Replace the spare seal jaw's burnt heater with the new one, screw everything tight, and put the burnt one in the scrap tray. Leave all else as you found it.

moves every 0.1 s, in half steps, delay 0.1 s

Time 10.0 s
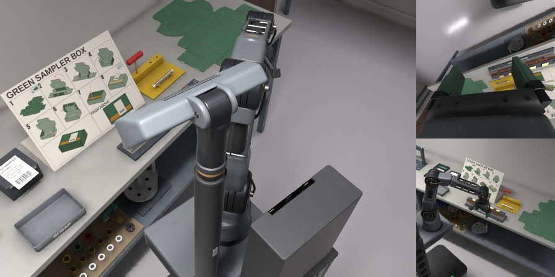C550 R543720498500600501422501437094e526650417

hold
B500500497
B500500490
B500500479
B500500467
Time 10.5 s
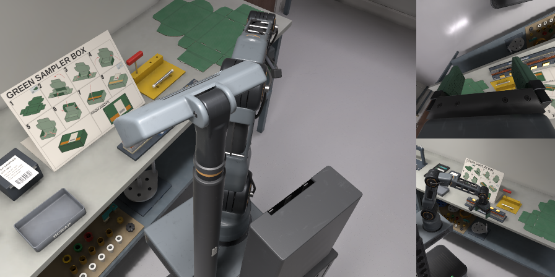C550 R544720498500600501422501438094e526650417

R502500499 B500500457
B500500449
B500500442
B500500435
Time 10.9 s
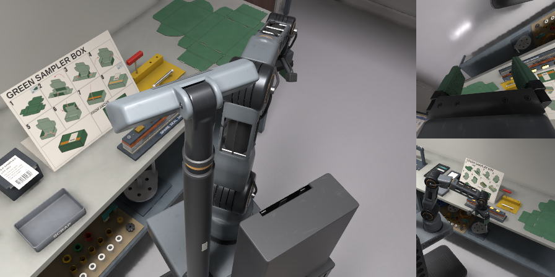C550 R560720495500600501414501449094e529650418

B500500429
R502500499 B500500425
B500500421
B500500419
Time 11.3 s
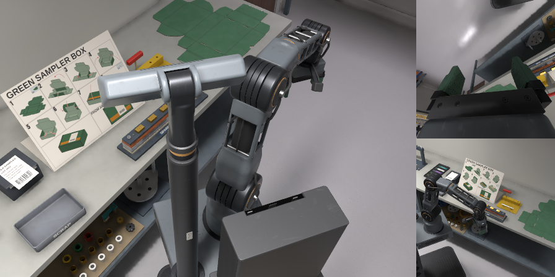C550 R581720487500600501405501469094e535650418

B500500417
B500500420
B500500423
B500500425
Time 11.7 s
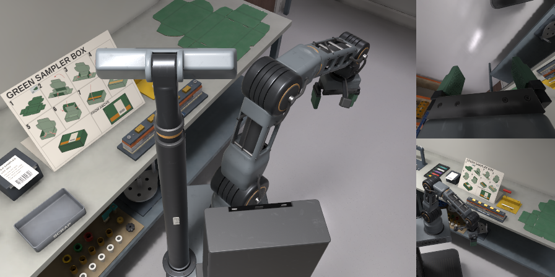C550 R601720474501600501401501490094e541650416

B500500431
B500500438
B500500445
R501500502 B500500455
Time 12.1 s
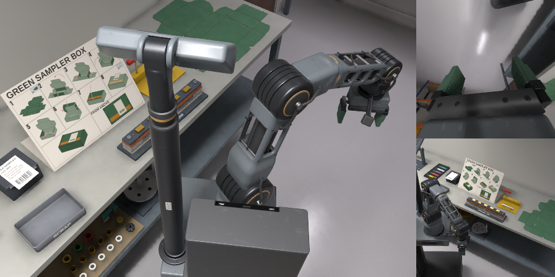C550 R618720456501600500401501513094e547650414

B500500464
B500500473
R498500501 B500500484
B501500494
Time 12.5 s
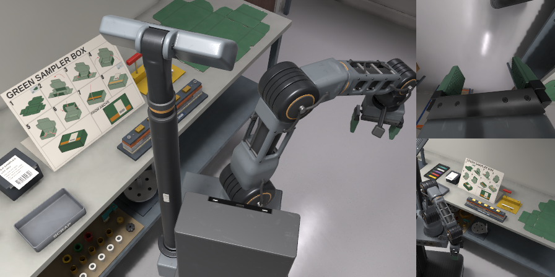C550 R624720447501600500403501523094e549650412

B509500500
B522500501
B536500501
B548500500
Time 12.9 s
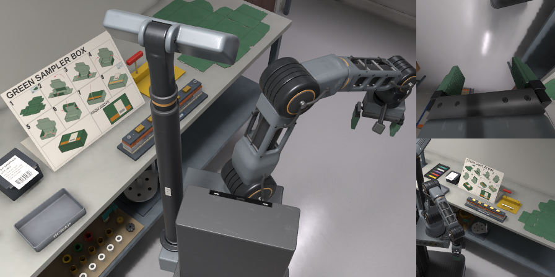C550 R625720451501600501403501523094e550650416

B555500500
B560500500
B559500500
B555500500
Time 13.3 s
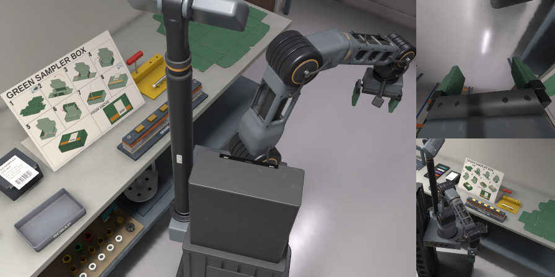C550 R631720476501600500403501523094e555650438

B547500500
R499498498 B535500500
B521500500
hold
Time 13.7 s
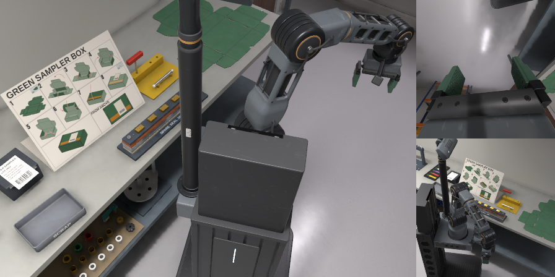C550 R635720495501600500403501523094e560650458

hold
hold
hold
hold
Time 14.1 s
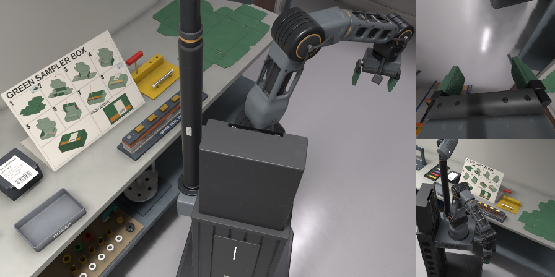C550 R635720495501600500403501523094e560650460

hold
B500500502
B501500508
B502500518
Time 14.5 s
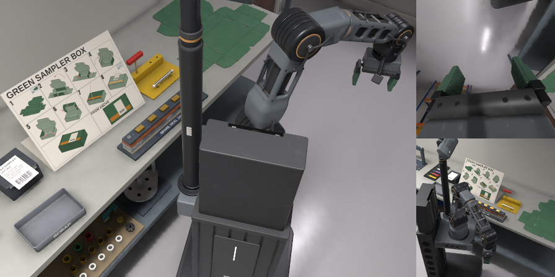C550 R635720495501600500403501523094e560650460

B503500530
B504500541
R499500503 B505500551
B506500558
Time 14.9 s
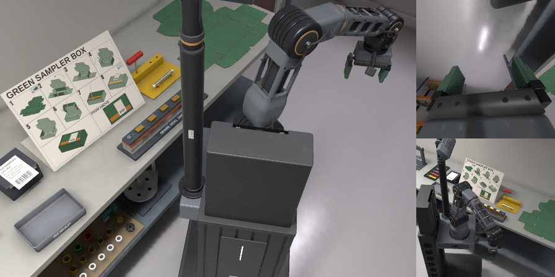C550 R631720503501600501401501515094e559650462

B507500565
B508500571
B508501575
B508501579
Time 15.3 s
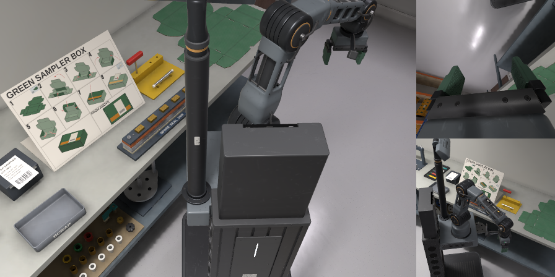C550 R617720522501600501400501496094e555650468

B508501580
B509501580
R498500501 B509501579
B508501575
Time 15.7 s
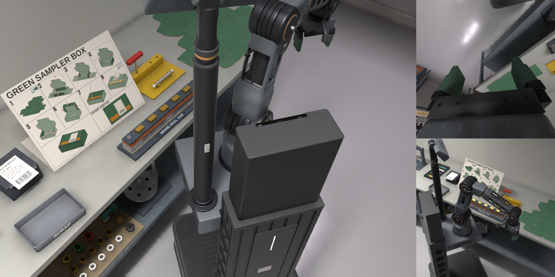C550 R593720543500600501405501470094e548650473

B507501569
B507501565
B506500556
R502500499 B505500548
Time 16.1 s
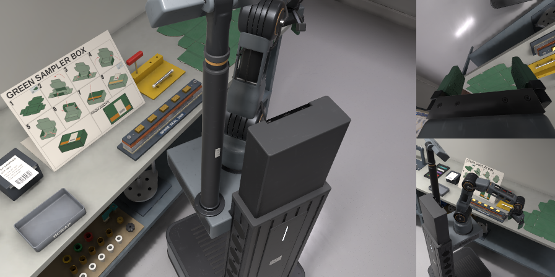C550 R570720554500600501413501451094e541650477

B504500538
B503500529
B502500518
R502500499 B501500508
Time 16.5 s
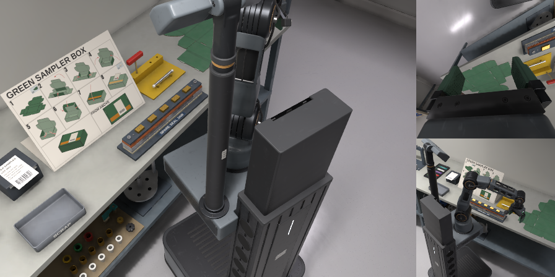C550 R559720557500600501418501443094e536650478

hold
hold
hold
R490502502500504500460
R475506503500508500460
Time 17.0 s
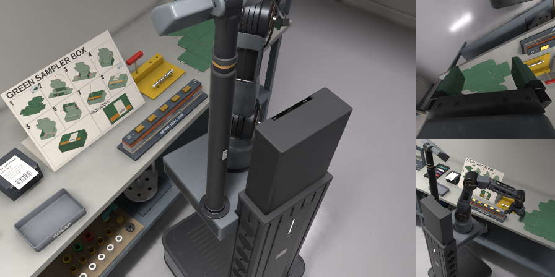C550 R558720558500600501419501441094e536650478

R452512504500514500460
R431518505500520500460
R413522508500526500460
R400522509500530500500
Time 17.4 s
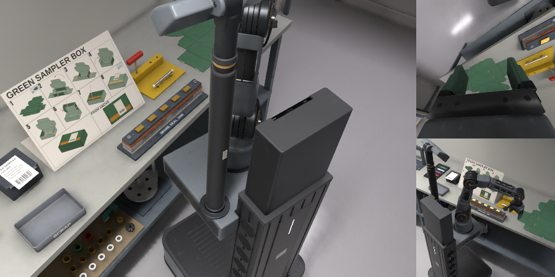C550 R548722559500600501413501450074e534649478

R394524509500532500500
R392524510500532500500
R392524510501532502500
R394524509501532502500
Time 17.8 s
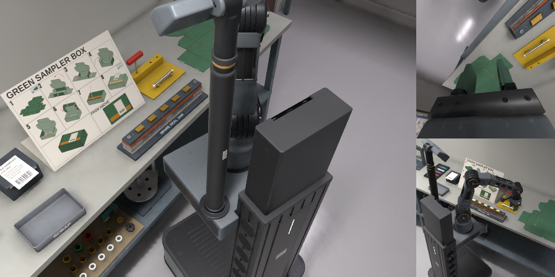C550 R526727561501600501404501471043e531650480

R392524510500534500500
R393522512500534500500
R393522512501532502500
R393524512501532502500
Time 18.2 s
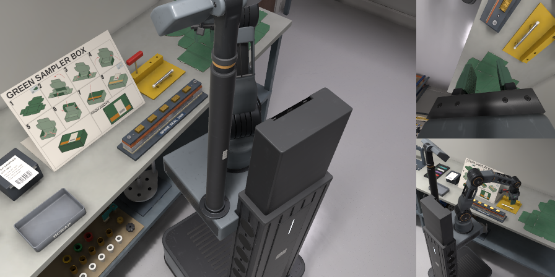C550 R503732563501600500400501496043e525652487

R395524511501532502500
R393524512501534502500
R392524510500534500500
R395526511500532500500
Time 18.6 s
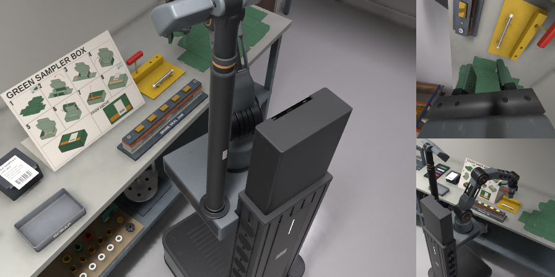C550 R480738565500600500402500520043e516656495

R393528512501532502500
R395528511501532502500
R406528511501530502500
R418530511501526502500
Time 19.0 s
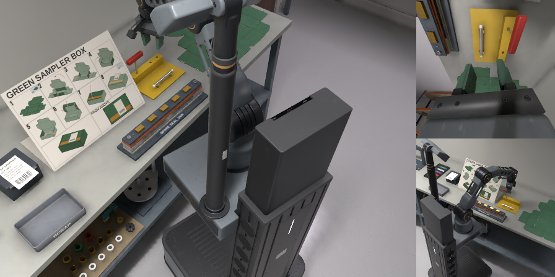C550 R457743567501600500410501543043e504665502

R436528508501520502500
R457522504500514500500
R478516504500508500500
R491512504501506502500
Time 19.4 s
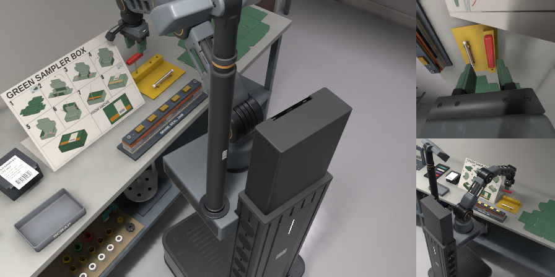C550 R443749568501600500418501557043e495673507

hold
R500502500
R500500500
hold
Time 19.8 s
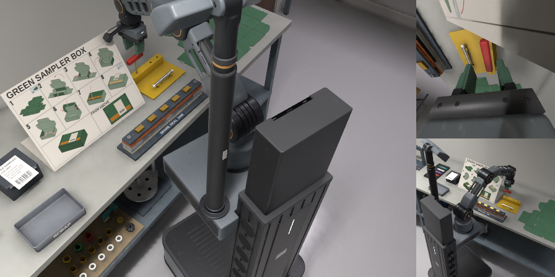C550 R442751569500600500419500559043e494674507

hold
R498510501
R494524502
R494542500502500499500
R496554500
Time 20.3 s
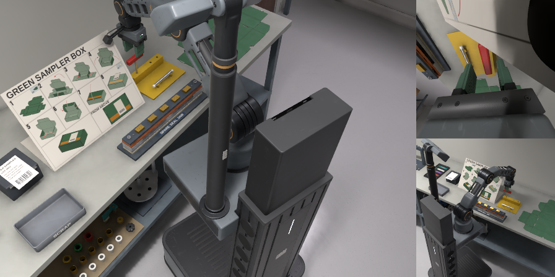C550 R441754569500600500419500559043e493675508

R498554501500502500500
R498546501
R500532500
R500520500
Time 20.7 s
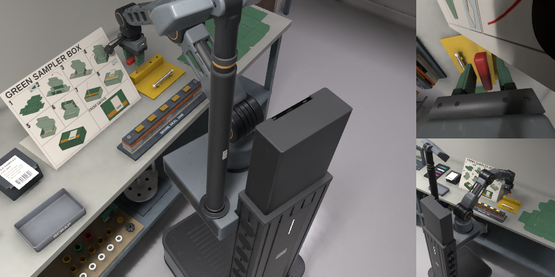C550 R441765569499600500419499559043e491678510

hold
hold
R500500500
R500500500502500499460
R500500500502500499460
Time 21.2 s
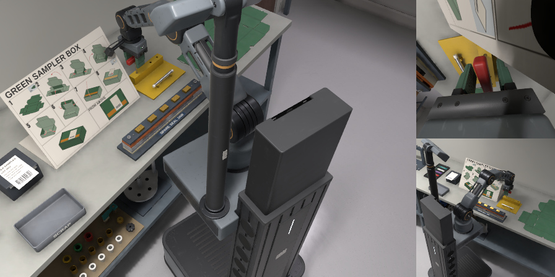C550 R441766569499600500419499559043e491679511

R500500500500500500460
hold
R500500500500500500460
hold
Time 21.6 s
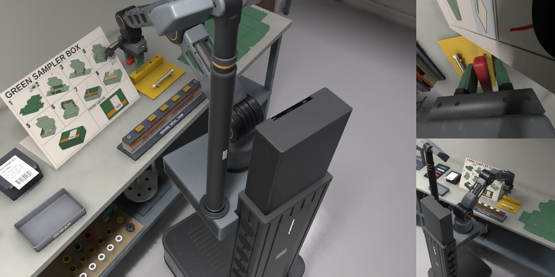C550 R441766569499600501419499559032e491679511

hold
hold
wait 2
R500492500
R500482500
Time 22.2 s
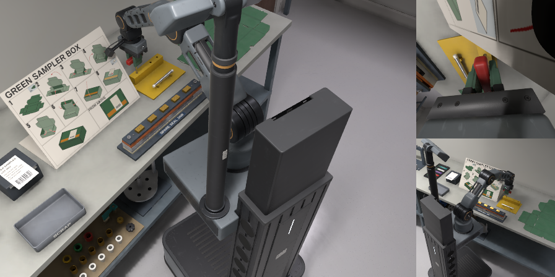C550 R441766569499600501419499559017e491679511

R500468500
R500456500
R500448500497500499500
R500448500
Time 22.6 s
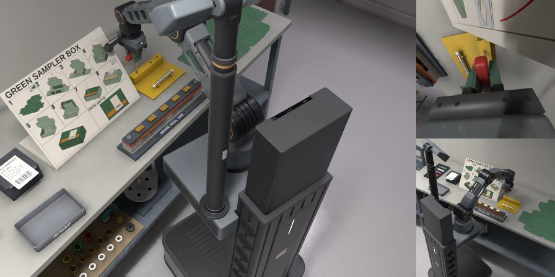C550 R441761569499600501419499559017e492677509

R499456503
R499468503
R501480502
R500488500
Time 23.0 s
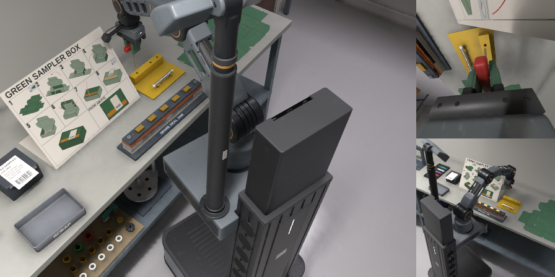C550 R440751569500600500419500559017e493675508

hold
hold
hold
R509498496500506500500
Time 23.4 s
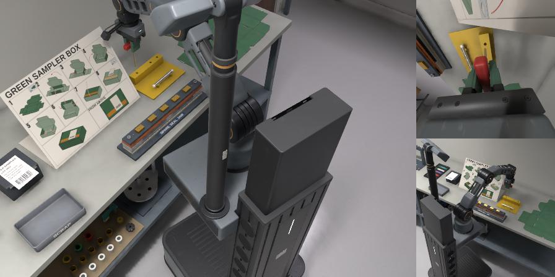C550 R440749569500600500419500559017e493674508

R521496494500512500500
R541492488500520500500
R559490481499530498500
R578484474499538498500
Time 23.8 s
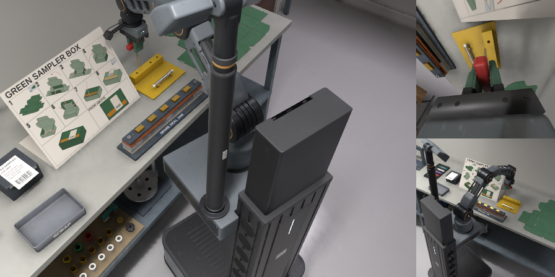C550 R445748568500600500425500566017e496671506

R589480469500546500500
R595480469500548500500
R597478468499550498500
R595478469499550498500
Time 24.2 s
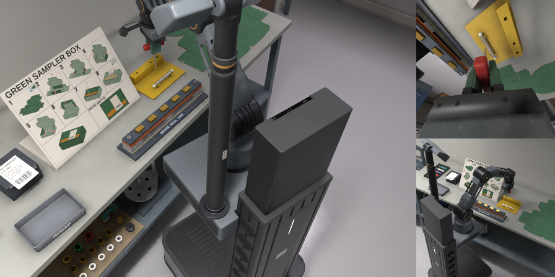C550 R461745562499600500446500584017e508660498

R597480468499550498500
R595482469499548498500
R592486471499548498500
R580492475499542498500
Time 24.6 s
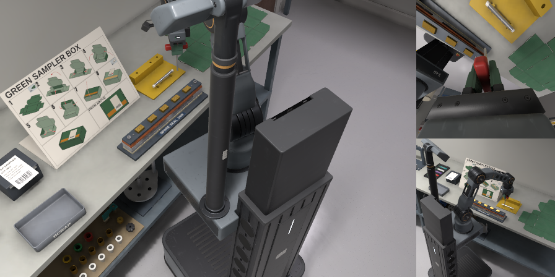C550 R484741555500600500484500599017e519653487

R565502479499534498500
R542512486499524498500
R523518493500514500500
R508518499500506500500
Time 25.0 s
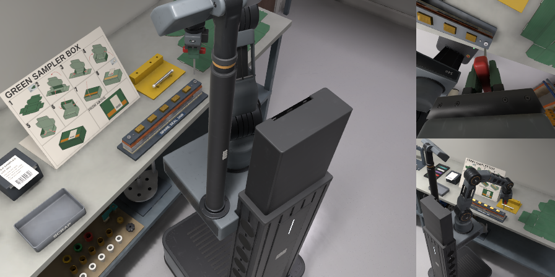C550 R498741550500600500511500599017e525650481

R503514501
hold
hold
hold
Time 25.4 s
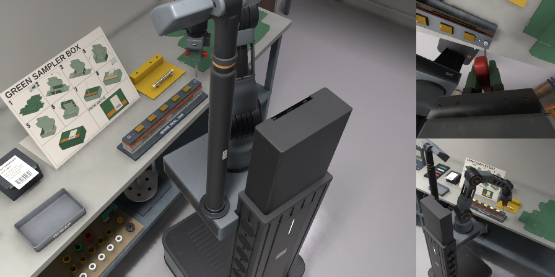C550 R499744550500600500514500599017e525651482

hold
hold
R494512502500506500500
R491524506500512500500
R493524505
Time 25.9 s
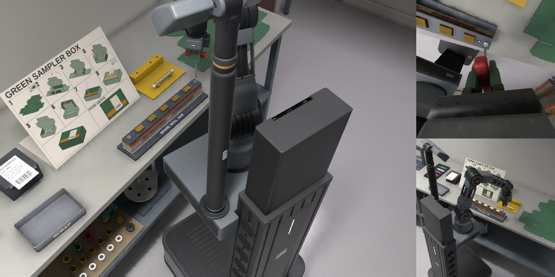C550 R499746550500600500517500599017e524651482

R498520501
R500516500
R500514500
R500510500
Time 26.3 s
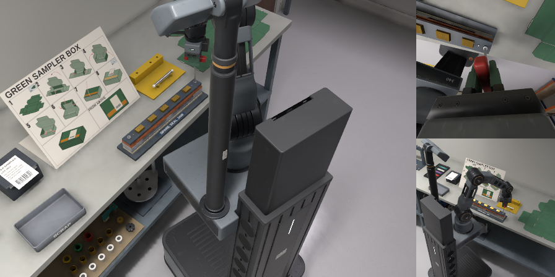C550 R498750551500600500519500598017e523652485

R500508500
R500506500
hold
hold
R500502500500456500500
